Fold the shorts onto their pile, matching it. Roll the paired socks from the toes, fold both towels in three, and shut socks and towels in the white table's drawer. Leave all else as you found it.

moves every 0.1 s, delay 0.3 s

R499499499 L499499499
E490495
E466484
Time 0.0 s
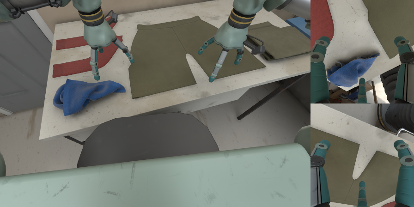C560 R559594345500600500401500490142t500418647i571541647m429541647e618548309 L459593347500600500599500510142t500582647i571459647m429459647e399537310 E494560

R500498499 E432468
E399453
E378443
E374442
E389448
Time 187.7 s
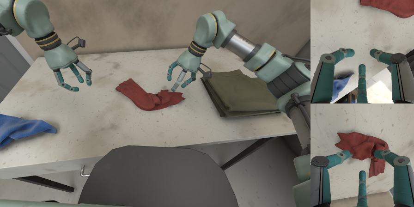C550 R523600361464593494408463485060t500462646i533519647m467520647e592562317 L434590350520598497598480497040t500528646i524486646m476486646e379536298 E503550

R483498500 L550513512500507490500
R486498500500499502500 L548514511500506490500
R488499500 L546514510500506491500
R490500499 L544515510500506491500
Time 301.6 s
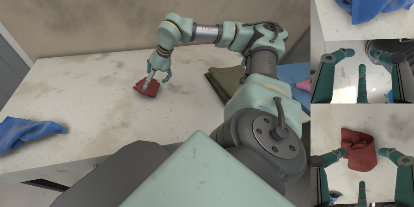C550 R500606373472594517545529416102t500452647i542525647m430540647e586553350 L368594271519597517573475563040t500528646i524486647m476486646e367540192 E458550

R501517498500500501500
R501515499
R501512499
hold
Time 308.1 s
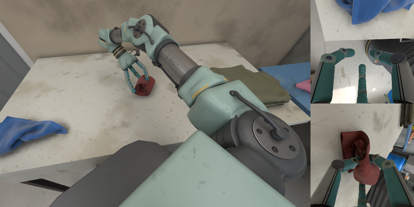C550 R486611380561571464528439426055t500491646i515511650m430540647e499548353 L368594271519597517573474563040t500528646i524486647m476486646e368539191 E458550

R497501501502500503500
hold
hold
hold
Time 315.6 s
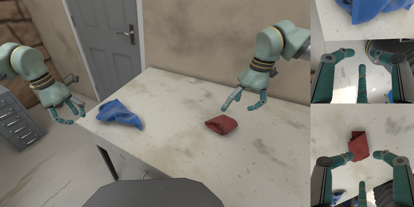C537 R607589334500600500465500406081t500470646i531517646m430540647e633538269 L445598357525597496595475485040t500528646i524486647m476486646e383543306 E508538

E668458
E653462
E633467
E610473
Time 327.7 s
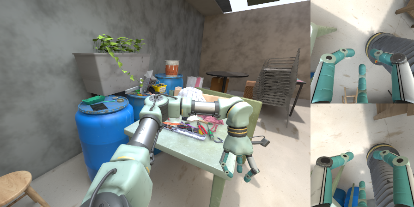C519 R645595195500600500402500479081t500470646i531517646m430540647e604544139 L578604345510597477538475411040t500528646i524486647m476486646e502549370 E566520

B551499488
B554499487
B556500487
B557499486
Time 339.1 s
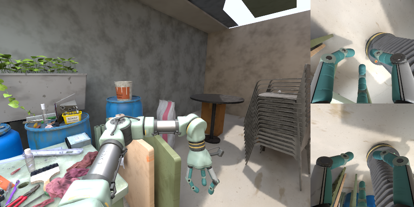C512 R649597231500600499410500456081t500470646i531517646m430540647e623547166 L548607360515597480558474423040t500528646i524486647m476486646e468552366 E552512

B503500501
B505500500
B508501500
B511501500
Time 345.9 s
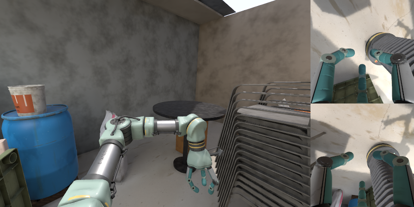C512 R649597231500600500410500456081t500470646i531517646m430540647e622547166 L548607360515597480558475423040t500528646i524486647m476486646e468552366 E552512

E474507
E443517
E408528
E378537
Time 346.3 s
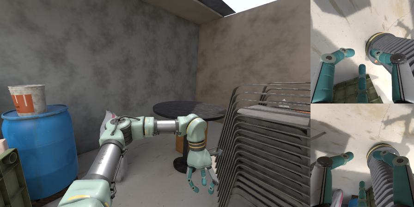C512 R649597233500600500410500456081t500470646i531517646m430540647e623547167 L546607361516597480559475423040t500528646i524486647m476486646e467552366 E551512

E360542
E355543
E364541
E386534
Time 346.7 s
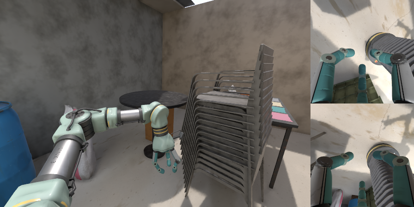C518 R638595286500600500433500426081t500470646i531517646m430540647e638545216 L496604368522597487583475450040t500528646i524486647m476486646e420550344 E530519

E419524
hold
hold
hold
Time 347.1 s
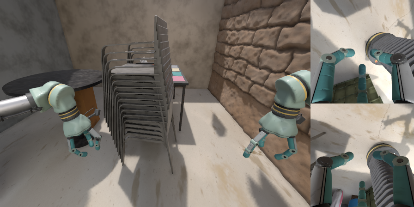C528 R588592350500600500482500402081t500470646i531517646m430540647e625541290 L424601345525597500597475501040t500528646i524486647m476486646e372546285 E498528

hold
hold
hold
hold
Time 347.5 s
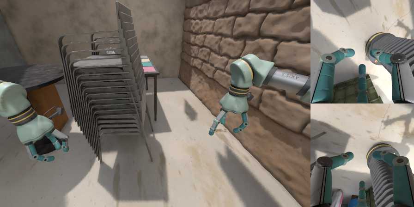C530 R575591359500600500492500400081t500470646i531517646m430540647e618541304 L412601337525597503596475511040t500528646i524486647m476486646e367546271 E492530

E494500
E477501
E448502
E415503
E384503
E360503
E345504
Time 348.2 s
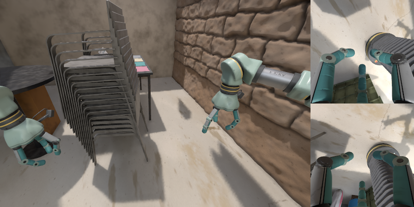C530 R559591367500600500504500400081t500470646i531517646m430540647e608541317 L400601325525597506594475523040t500528646i524486647m476486646e363546255 E485530

E340504
E346504
E363503
E388503
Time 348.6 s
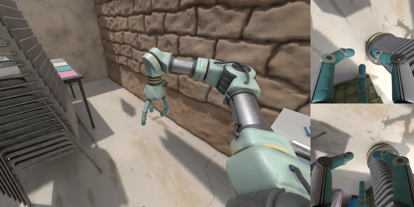C531 R476591377500600500558500418081t500470646i531517646m430540647e545540361 L365600256517597519567475570040t500528646i524486647m476486646e372545177 E453531

E421502
hold
hold
hold
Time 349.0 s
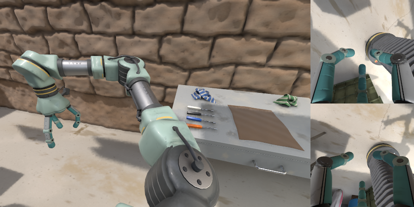C531 R402591341500600500592500462081t500470646i531517646m430540647e468540365 L373600180505597525519475595040t500528646i524486647m476486646e421545116 E420532

hold
hold
hold
hold
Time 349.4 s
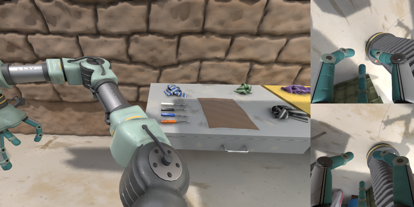C531 R390591330500600500596500472081t500470646i531517646m430540647e453540360 L379600166502597525509475596040t500528646i524486647m476486646e434545108 E414532

B501499500
B505497497
B512493494
B519488490
B526483487
B532479483
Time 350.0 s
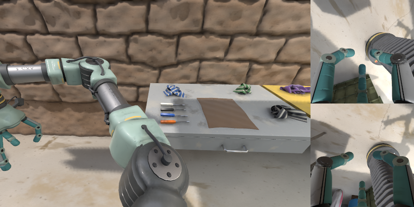C531 R390590330500600500596500472081t500470646i531517646m430540647e452540362 L378600166502597526509474596040t500528646i524486647m476486646e432545110 E414532

B538475480
B543471478
B547468475
B551465473
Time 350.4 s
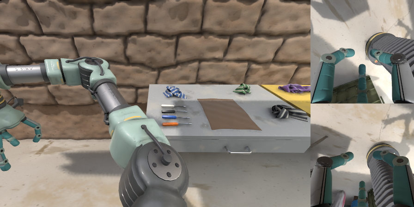C531 R390591330500600500596500472081t500470646i531517646m430540647e452540363 L378600166502597525509474596040t500528646i524486647m476486646e430545111 E414532

B554463471
B557462470
B558461469
B559460469
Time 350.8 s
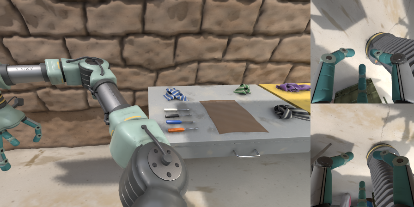C531 R390591330500600500596500472081t500470646i531517646m430540647e453540361 L379600166502597526509474596040t500528646i524486647m476486646e434545109 E414532

B559460469
B558461469
B556462470
B553464472
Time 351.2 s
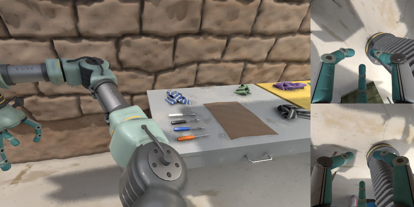C531 R390591330500600500596500472081t500470646i531517646m430540647e452540363 L379600166502597525509474596040t500528646i524486647m476486646e430545112 E414532

B549466474
B545469476
B541473479
B535477482
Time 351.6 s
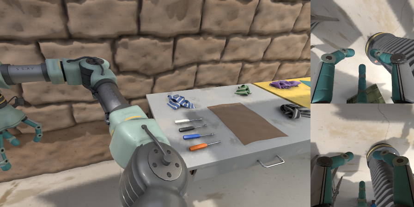C532 R391591330500600500596500472081t500470646i531517646m430540647e454540360 L379600166502597525509475596040t500528646i524486647m476486646e435545108 E414532

B529481485
B522485488
B516490492
B508495496
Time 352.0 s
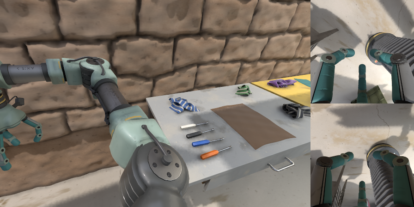C532 R391591330500600500596500472081t500470646i531517646m430540647e454540361 L379600166502597525509475596040t500528646i524486647m476486646e433545109 E414532

hold
hold
hold
hold
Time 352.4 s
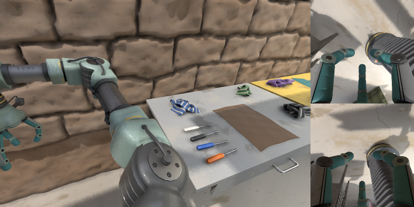C532 R391591329500600500596500472081t500470646i531517646m430540647e455540360 L379600166502597525509475596040t500528646i524486647m476486646e435545107 E414532

hold
hold
hold
hold
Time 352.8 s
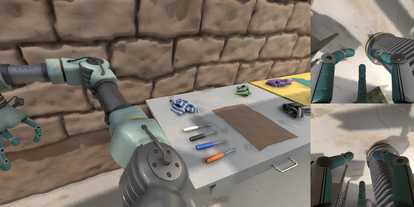C531 R390591330500600500596500472081t500470646i531517646m430540647e453540360 L379600166502597525509475596040t500528646i524486647m476486646e434545109 E414532

hold
hold
hold
E505499
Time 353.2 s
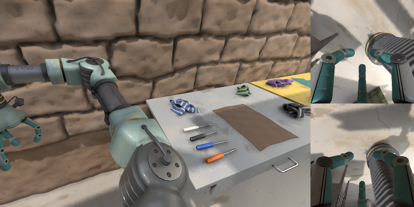C531 R390591330500600500596500472081t500470646i531517646m430540647e453540360 L379600166502597525509475596040t500528646i524486647m476486646e434545108 E414532

E521497
E545493
E574489
E603484
E628480
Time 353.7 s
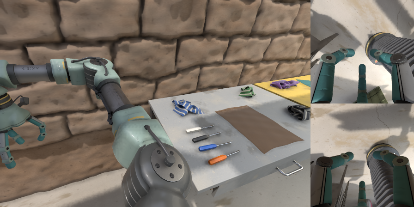C531 R397591337500600500594500466081t500470646i531517646m430540647e462540363 L375600174504597525515475596040t500528646i524486647m476486646e426545113 E418531

E649477
E665474
E675473
E678472
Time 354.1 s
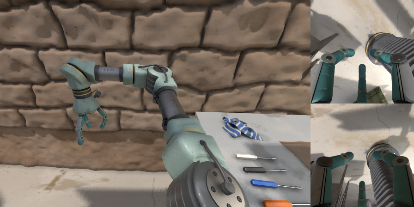C527 R458592372500600500568500426081t500470646i531517646m430540647e528542366 L363602238515597521557475578040t500528646i524486647m476486646e380547160 E445527

E675473
E666474
E651477
E630480
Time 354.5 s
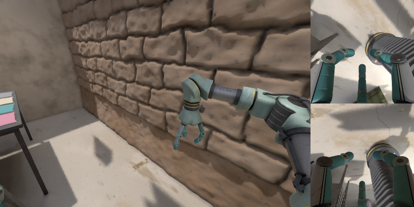C520 R564595364500600500501500400081t500470646i531517646m430540647e611544313 L404604329525597505595475519040t500528646i524486647m476486646e364549259 E487521

E605484
E575488
E545493
hold
